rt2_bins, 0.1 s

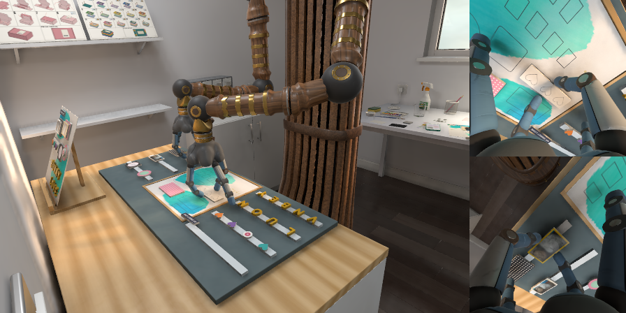R 478 -243 55, 0 0 -100, 100 0 0, 43, tips 0 -32 179, 135 0 167, 0 30 179, -134 0 167. L 588 79 35, 0 0 -100, -100 0 0, 44, tips 0 31 179, 135 0 167, 0 -32 179, -134 0 166. Base. Camera 1046 874 505, -55 -75 -36, -79 60 -6

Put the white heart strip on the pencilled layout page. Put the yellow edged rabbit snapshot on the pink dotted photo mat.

0 128 128 128 128 128 128 218 128 128 128 128 128 128 128 128 128 128 128 128 130 128 133 128 124 130 197 128 128 128 131 128 126 128 130 128 125 128 126 128 128 128
